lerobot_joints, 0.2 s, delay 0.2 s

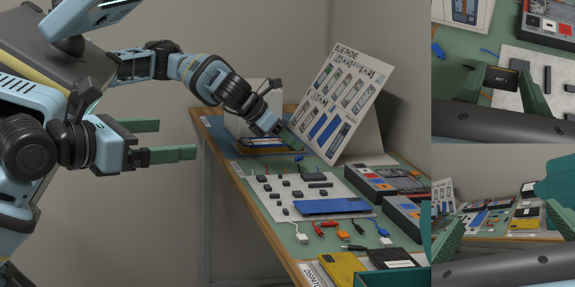R joints 15 48 67 138 -73 63 -5, 373 -396 298, 85 53 -7, 52 -85 -8, 110. L joints 122 61 -96 117 -141 70 80, 614 325 86, 74 16 -65, 22 -98 0, 45. Torso joints 340. Base. Camera 471 -1390 585, -3 96 -28, 100 3 1
{"right_j1.pos": 15.2, "right_j2.pos": 47.9, "right_j3.pos": 67.5, "right_j4.pos": 137.9, "right_j5.pos": -73.3, "right_j6.pos": 63.1, "right_j7.pos": -5.5, "right_grip.pos": 100, "left_j1.pos": 122.3, "left_j2.pos": 60.9, "left_j3.pos": -96.1, "left_j4.pos": 116.9, "left_j5.pos": -140.9, "left_j6.pos": 70.3, "left_j7.pos": 79.9, "left_grip.pos": 41, "t1.pos": 339.6, "forward.pos": 0.0, "left.pos": 0.0, "turn_left.pos": 0.0}

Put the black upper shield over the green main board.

{"right_j1.pos": 15.2, "right_j2.pos": 48.0, "right_j3.pos": 67.6, "right_j4.pos": 137.8, "right_j5.pos": -73.3, "right_j6.pos": 63.1, "right_j7.pos": -5.3, "right_grip.pos": 100, "left_j1.pos": 122.5, "left_j2.pos": 72.5, "left_j3.pos": -96.2, "left_j4.pos": 112.3, "left_j5.pos": -136.6, "left_j6.pos": 58.6, "left_j7.pos": 67.6, "left_grip.pos": 37, "t1.pos": 338.2, "forward.pos": 0.0, "left.pos": -0.1, "turn_left.pos": 0.0}
